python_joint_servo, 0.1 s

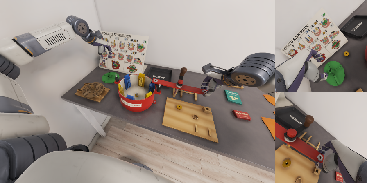R joints 93 53 -82 117 63 -82 64, 546 -188 137, 0 0 -100, 100 1 0, 30, tips 15 25 124, 23 70 125, 7 70 125, -10 43 55, -22 42 51. L joints 118 68 -109 88 93 -62 11, 606 422 183, -1 0 -100, -99 15 1, 46, tips 15 -16 125, 24 -77 125, 6 -77 125, -10 -40 66, -21 -39 60. Torso joints 627. Base. Camera 125 27 478, 64 23 -73, 34 -94 0
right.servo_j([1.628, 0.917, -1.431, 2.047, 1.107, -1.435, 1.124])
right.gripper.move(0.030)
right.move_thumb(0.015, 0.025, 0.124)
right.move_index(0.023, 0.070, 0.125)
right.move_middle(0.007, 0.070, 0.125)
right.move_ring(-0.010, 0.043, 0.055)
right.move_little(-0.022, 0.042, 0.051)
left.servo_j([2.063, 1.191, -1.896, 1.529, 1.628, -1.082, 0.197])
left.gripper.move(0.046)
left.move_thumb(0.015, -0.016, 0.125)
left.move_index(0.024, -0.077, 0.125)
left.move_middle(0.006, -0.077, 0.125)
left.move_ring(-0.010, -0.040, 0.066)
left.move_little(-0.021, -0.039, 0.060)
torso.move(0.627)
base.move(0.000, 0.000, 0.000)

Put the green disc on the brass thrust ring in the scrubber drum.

right.servo_j([1.630, 0.918, -1.430, 2.048, 1.109, -1.437, 1.124])
right.gripper.move(0.015)
right.move_thumb(0.018, 0.051, 0.116)
right.move_index(0.022, 0.056, 0.121)
right.move_middle(0.006, 0.057, 0.120)
right.move_little(-0.022, 0.042, 0.050)
left.servo_j([2.023, 1.198, -1.925, 1.481, 1.639, -1.015, 0.137])
left.move_index(0.024, -0.078, 0.125)
left.move_ring(-0.011, -0.040, 0.066)
left.move_little(-0.020, -0.039, 0.060)
